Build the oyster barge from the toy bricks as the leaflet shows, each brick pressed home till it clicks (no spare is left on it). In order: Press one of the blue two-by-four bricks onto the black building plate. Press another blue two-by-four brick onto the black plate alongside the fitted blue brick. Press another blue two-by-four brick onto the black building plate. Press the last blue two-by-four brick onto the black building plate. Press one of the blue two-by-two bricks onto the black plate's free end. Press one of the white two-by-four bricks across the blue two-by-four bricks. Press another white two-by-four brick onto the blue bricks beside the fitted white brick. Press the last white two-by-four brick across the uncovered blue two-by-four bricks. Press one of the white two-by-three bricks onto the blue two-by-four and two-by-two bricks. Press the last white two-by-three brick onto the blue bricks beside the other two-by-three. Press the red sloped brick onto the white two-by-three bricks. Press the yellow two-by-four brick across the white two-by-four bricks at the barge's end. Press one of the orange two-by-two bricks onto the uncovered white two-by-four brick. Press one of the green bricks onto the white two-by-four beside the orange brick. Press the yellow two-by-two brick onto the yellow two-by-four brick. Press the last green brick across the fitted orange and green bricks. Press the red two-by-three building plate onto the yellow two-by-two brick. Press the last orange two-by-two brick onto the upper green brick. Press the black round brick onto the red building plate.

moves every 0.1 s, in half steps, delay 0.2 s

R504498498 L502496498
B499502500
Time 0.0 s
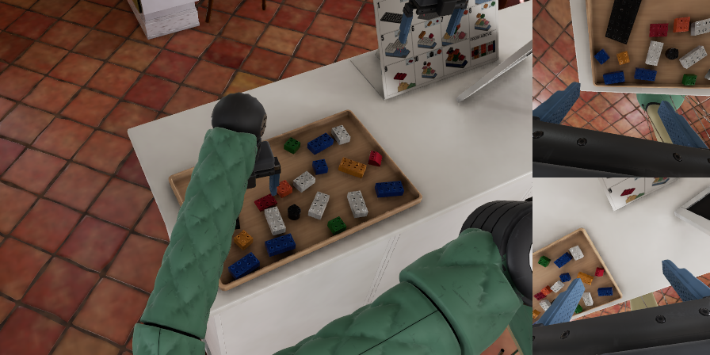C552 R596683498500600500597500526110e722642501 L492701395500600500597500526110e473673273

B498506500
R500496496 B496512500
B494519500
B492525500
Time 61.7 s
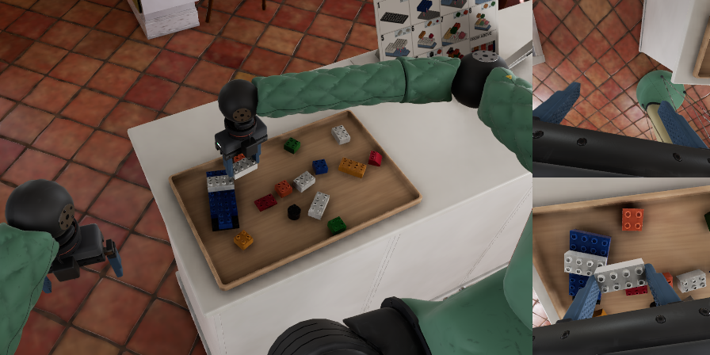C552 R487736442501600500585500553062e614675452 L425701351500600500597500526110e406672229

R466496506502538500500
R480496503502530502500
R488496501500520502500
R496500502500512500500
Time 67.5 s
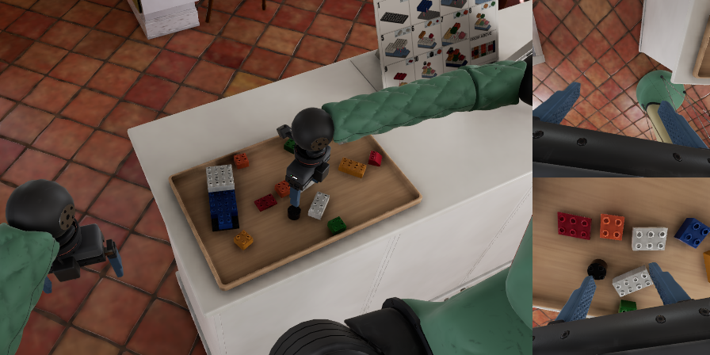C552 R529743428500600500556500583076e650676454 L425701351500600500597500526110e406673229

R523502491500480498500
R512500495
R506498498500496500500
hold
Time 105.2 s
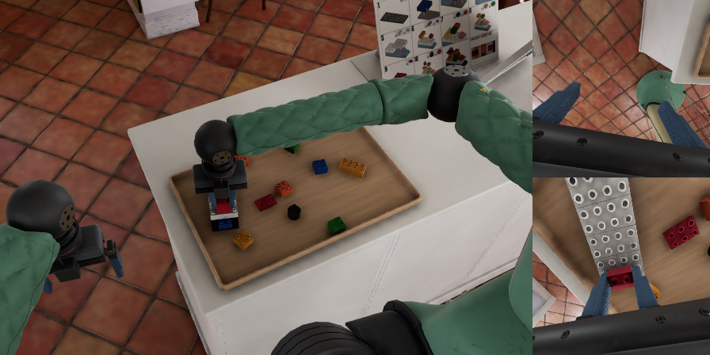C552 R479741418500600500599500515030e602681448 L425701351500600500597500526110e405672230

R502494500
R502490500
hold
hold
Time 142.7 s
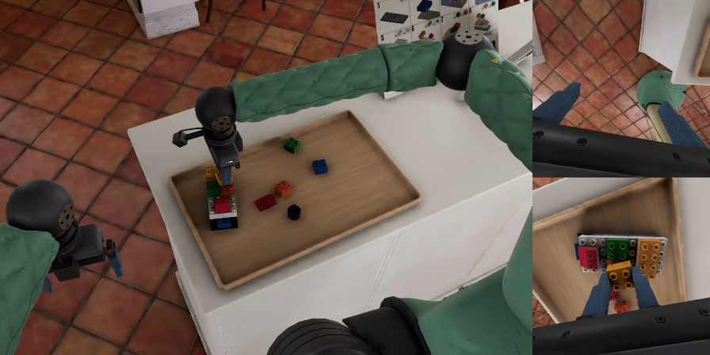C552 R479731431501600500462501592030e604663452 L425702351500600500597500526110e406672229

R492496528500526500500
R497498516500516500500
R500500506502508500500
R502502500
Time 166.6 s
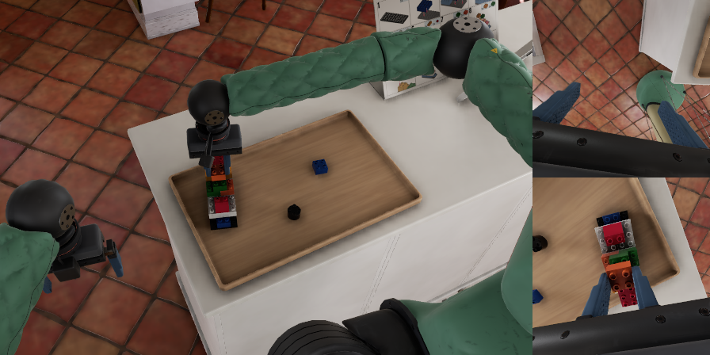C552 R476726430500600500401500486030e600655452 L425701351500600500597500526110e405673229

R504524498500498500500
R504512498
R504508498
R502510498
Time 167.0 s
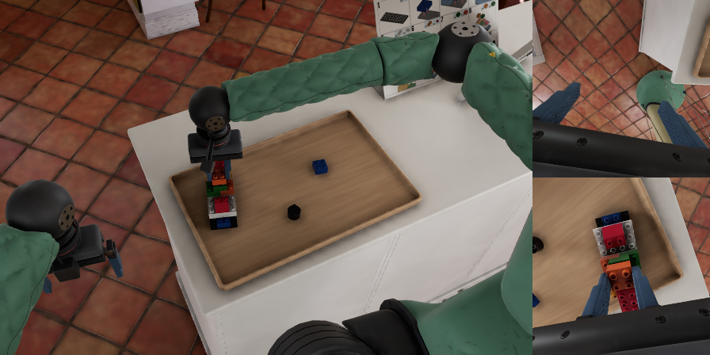C552 R476730429500600500401500485030e600657452 L425701351500600500597500526110e405673229

R502518498
R502522498
R504518498
hold
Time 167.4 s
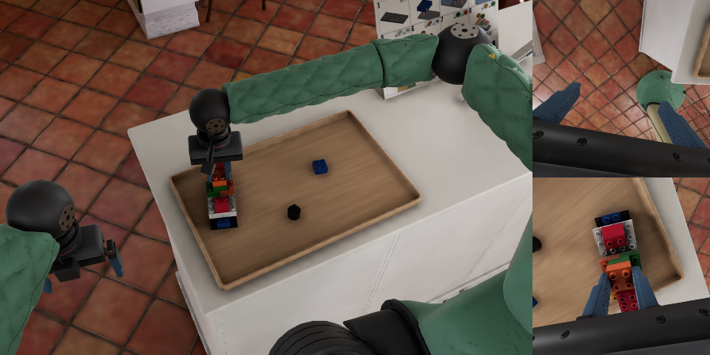C552 R476731429500600500401500485030e600658451 L425701351500600500597500526110e405673229

hold
hold
R502508498e488504495
R502500498500500500510e488498495
R504498498500500500506
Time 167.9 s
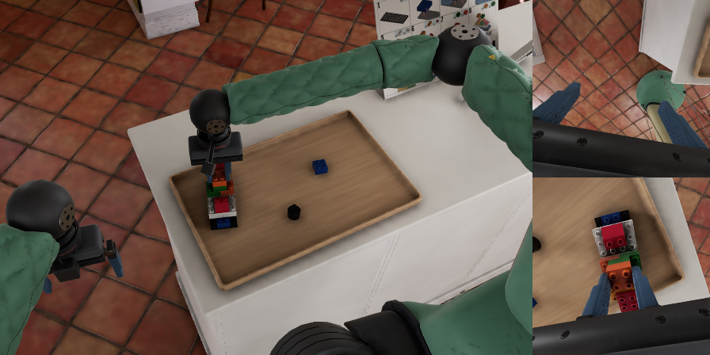C552 R476731429500600500401500485030e600658451 L425701351500600500597500526110e405673230

hold
R504496496
R504490496
R504482498
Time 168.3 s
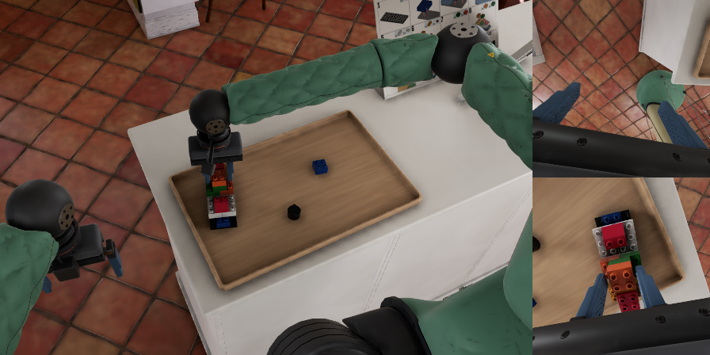C552 R476732430500600500401500485036e600658451 L425702351500600500597500526110e406672229

R504474498
R506468498500498500500
R512466497500496500500
R532476492500488500500
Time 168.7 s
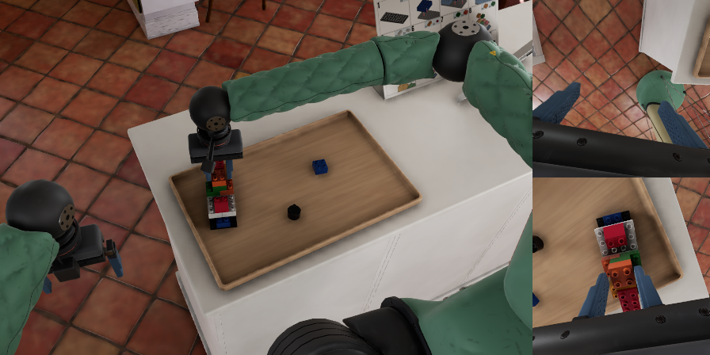C552 R477729429500600500401500485036e601656452 L425701351500600500597500526110e406672229

R555490487500478500507
R577502484500474500500e551502513
R591508479500472500500e563504513
R597522477500472500500e567512512
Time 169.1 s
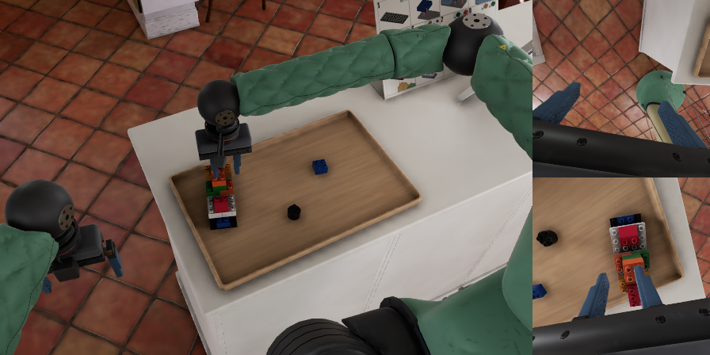C552 R483725428500600500403500476036e607654454 L425702351500600500597500526110e406672229

R595538477500472500500e568518510
R589548479498472500500e566522508
R581548480498472500500
R569550484500472500500
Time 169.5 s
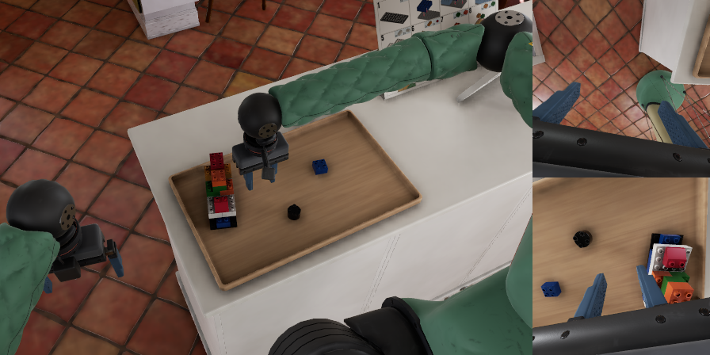C552 R500729424500600501409500459043e624655457 L425701351500600500597500526110e406672229

R555546487500472500500
R539534490500478498500
R524520495500486500500
R512510495500492500500
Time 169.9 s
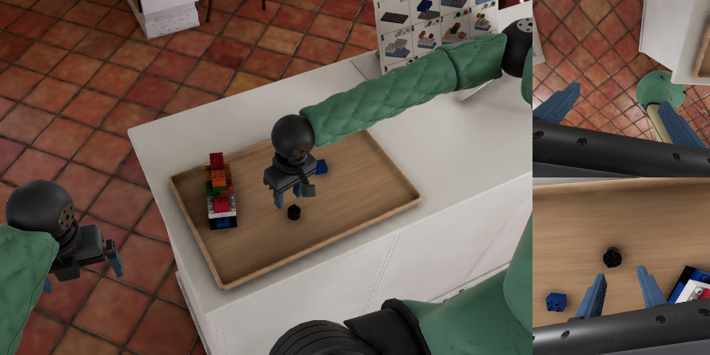C552 R516740421499600500420500440043e636659457 L425701351500600500597500526110e406673229

hold
hold
hold
R502496498500502500500
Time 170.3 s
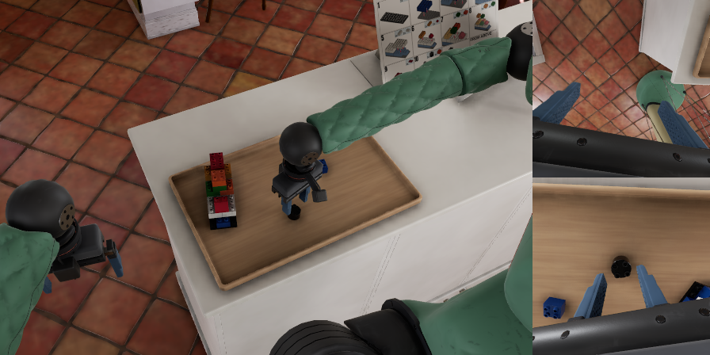C552 R521744420500600500426500433043e638661457 L425701351500600500597500526110e406673229

R504496498500504500500
R504498498500504500500
hold
hold
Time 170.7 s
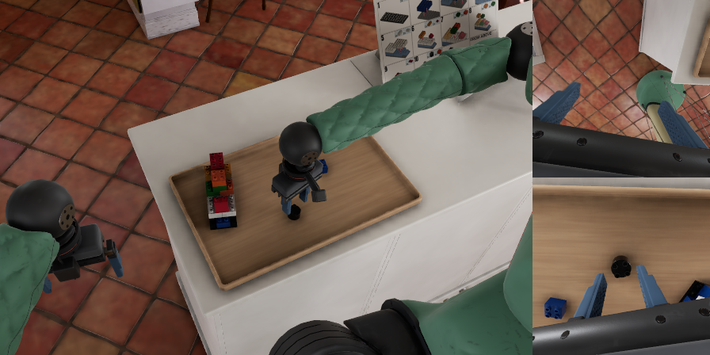C552 R521744420500600500425500434043e638661457 L425701351500600500597500526110e406673229

hold
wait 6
R502512498
R502526500
R502530500
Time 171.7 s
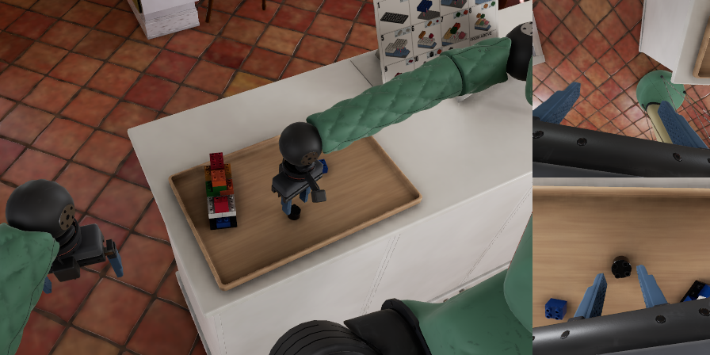C552 R521744420500600500425500434043e638661457 L425701351500600500597500526110e406673229

R502526500
R502518498
R502510498
R502504498
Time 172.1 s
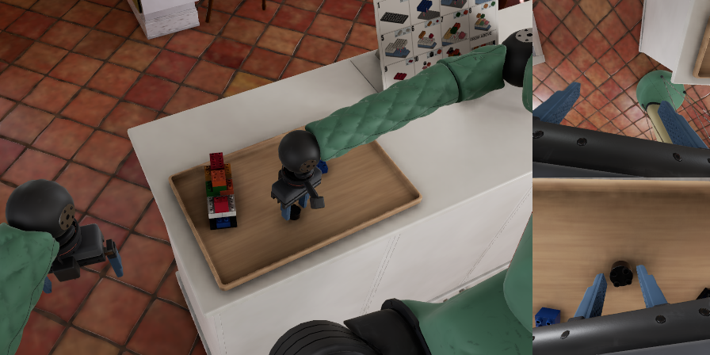C552 R521751420500600500425500434043e638665457 L425701351500600500597500526110e406673229

hold
hold
R502496498500498500477
hold
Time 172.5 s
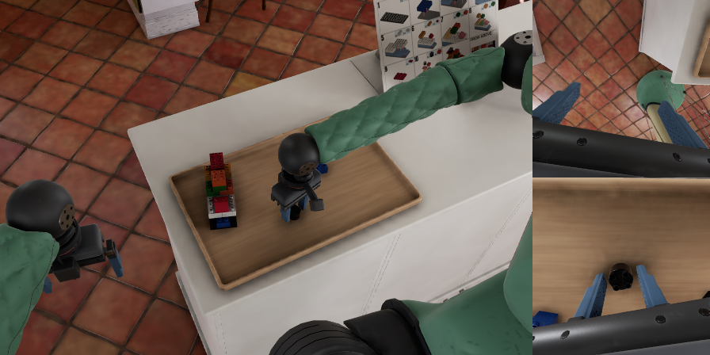C552 R520752420500600500425500434043e637666457 L425701351500600500597500526110e406673229

hold
hold
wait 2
R504488500
R504476500
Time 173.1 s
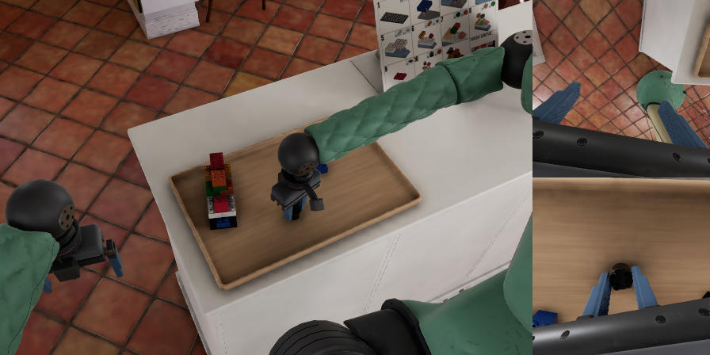C552 R520752420500600500425500434030e637666457 L425701351500600500597500526110e406673229

R500456500500502502500
R496440500e490470501
R482428507500508500500e476460503
R465428514500514500500
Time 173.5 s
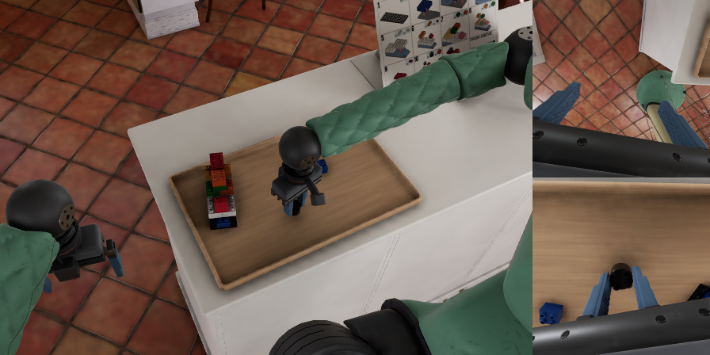C552 R520746420500600500425500434030e638663457 L425702351500600500597500526110e406673229

R447426523500518500500
R432426532500520500500
R424438536500522500500
R422452538500522500500
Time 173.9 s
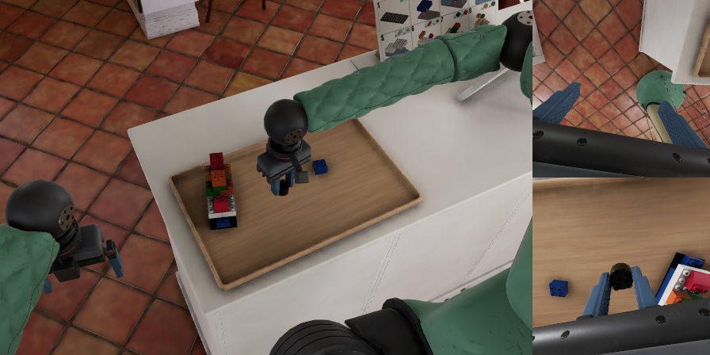C552 R511730424500600500418500443030e633655458 L425701351500600500597500526110e406673229

R424468536502520500500e422492490
R428486532502520500500e427496488
R434494530502522502500e429506486
R440496529500522502500e439506487
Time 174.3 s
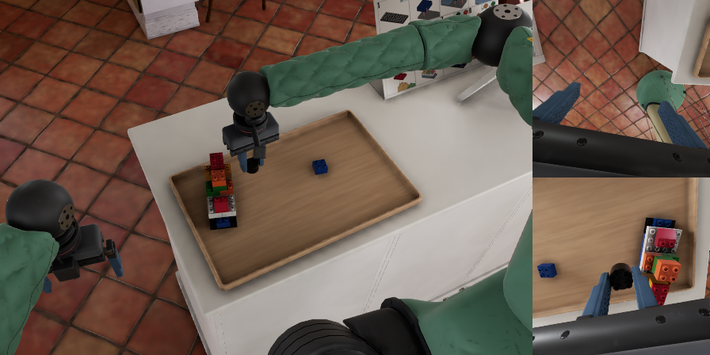C552 R493722433501600500410501457030e619651456 L425702351500600500597500526110e406673229

R451498523500520502500e447508487
R457498520502520500500
R467496514502520500500
R475498511500520500500
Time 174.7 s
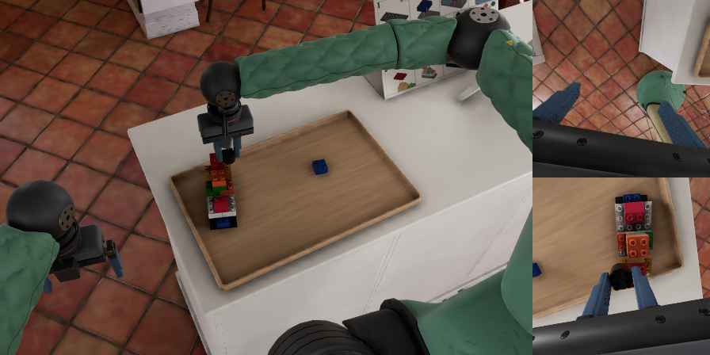C552 R481722439500600500404500472030e607651454 L425702351500600500597500526110e406673229

R484496507500516502500
R492496504502510502500
R500500502
R502504498500502500500
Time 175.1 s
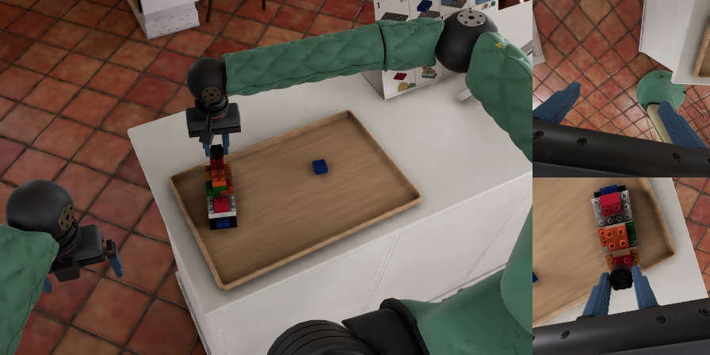C552 R475722441500600500401500484030e601651452 L425702351500600500597500526110e406673229

R502502498
hold
hold
hold
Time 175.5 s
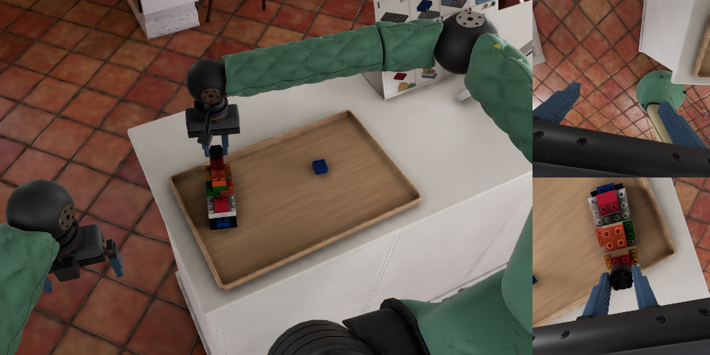C552 R475723441500600500401500486030e601652452 L425701351500600500597500526110e406673229

hold
hold
R504496498
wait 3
R502504498
R502512498
R502522498
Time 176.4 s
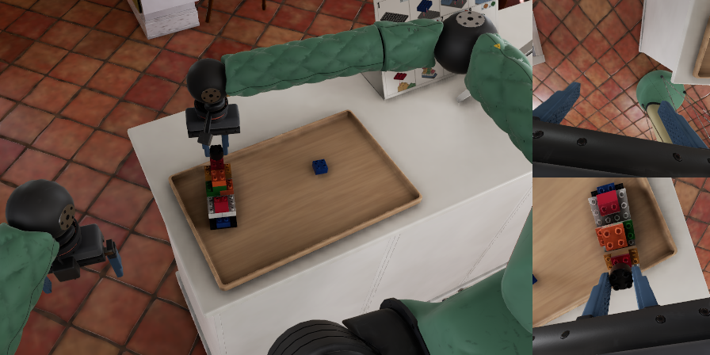C552 R475723441500600500401500486030e601652452 L425701351500600500597500526110e406673229

R502524498
R502518498
R502510498
R504510498
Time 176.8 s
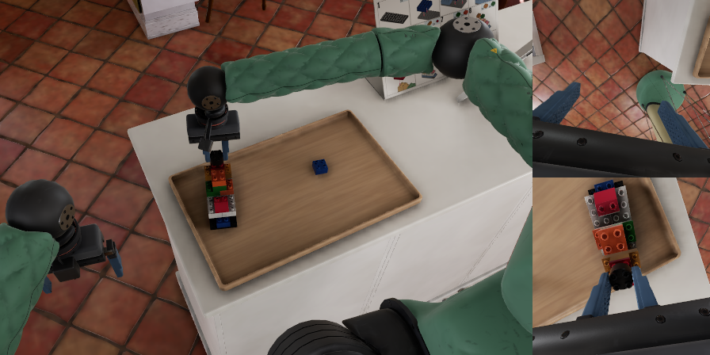C552 R475728441500600500401500486030e600655452 L425701351500600500597500526110e406673229

R504512498
R504516498
R504520498
hold
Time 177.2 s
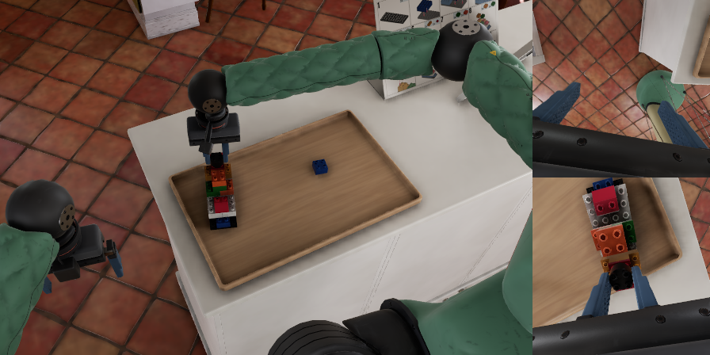C552 R475730441500600501401500486030e600656452 L425701351500600500597500526110e406673229

R504516498
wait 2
R504506498
R504498498500500500510e486500495
R504496498500500500507e484500495
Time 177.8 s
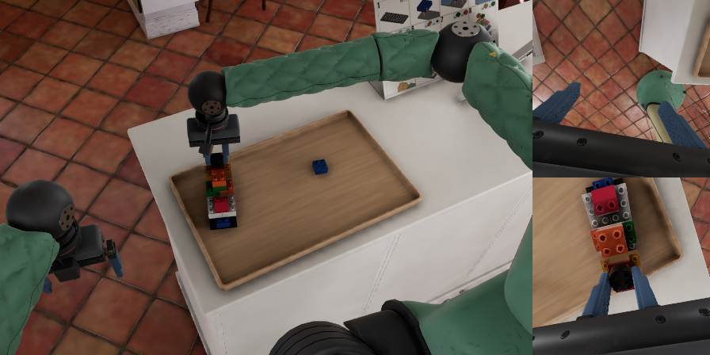C552 R475730441500600501401500486030e600657451 L425701351500600500597500526110e405673230

Re484502495
hold
R502492498
R502486498
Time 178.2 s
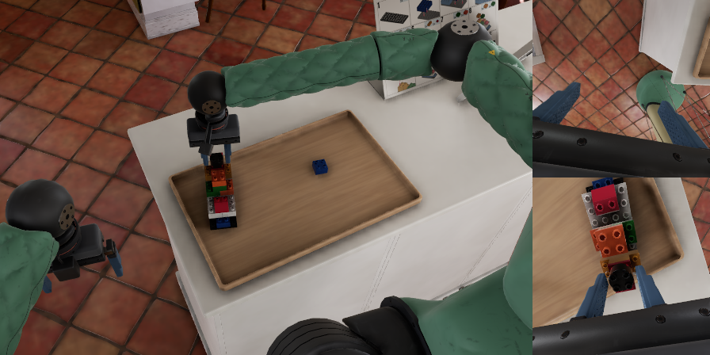C552 R475731441500600500401500486039e600656452 L425702351500600500597500526110e406672229

R502476498
R504458500
R504446498
R508434492e492472500
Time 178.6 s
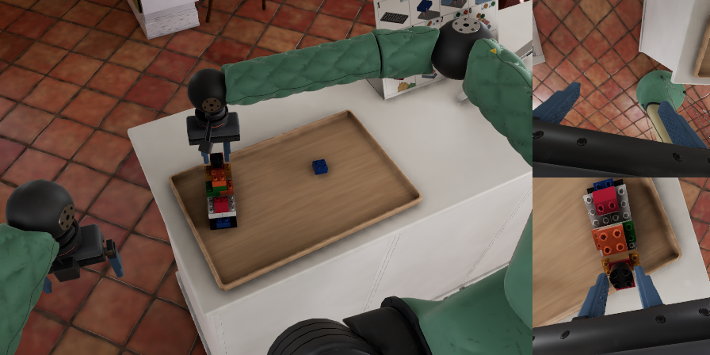C552 R475728441500600500401500486037e600655452 L425701351500600500597500526110e406672229

R517430487500500500540e502462502
R531428478500500500540
R546430468500500500540
R563436455498500500540
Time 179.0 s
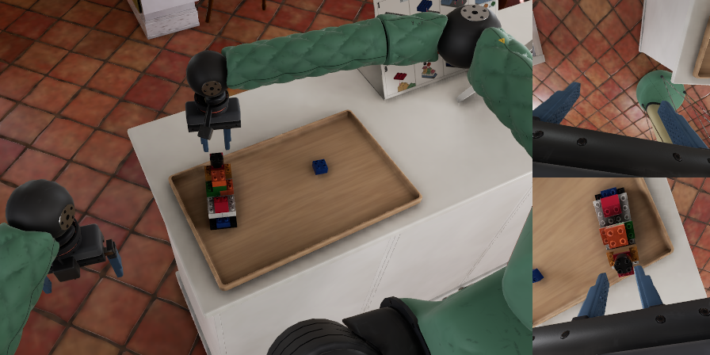C552 R476715440500600500401500486037e602647453 L425702351500600500597500526110e406673229

R573448450498500500537
R567464452
R550476461e522484503
R529486478e504490500
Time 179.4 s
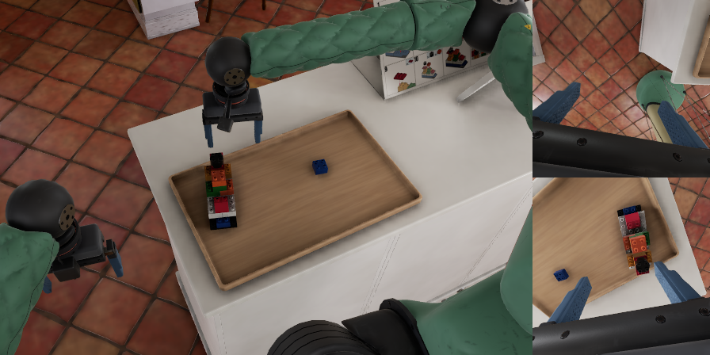C552 R488702432500600500401500486100e613641455 L425701351500600500597500526110e405673229

Re496502500
hold
hold
L504496498
